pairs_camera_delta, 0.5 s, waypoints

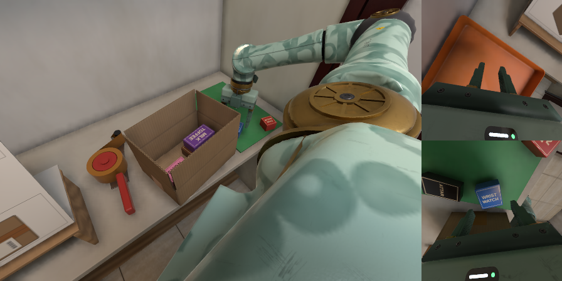R 88 -73 669, -6 76 65, 91 31 -28, 80. L -519 454 95, -36 40 85, 54 -65 53, 32. Base. Head -57 50. Camera 547, 0 -64 -77

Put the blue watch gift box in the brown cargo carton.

R: position x=+0 y=+24 z=+45 rotation rx=+0.4 ry=+0.2 rz=-0.1 | L: position x=+0 y=+0 z=+0 rotation rx=+0.1 ry=-0.1 rz=+0.1 | base forward=+0 left=+0 turn_left=+0.0 | head pan=+1.0 tilt=+0.0
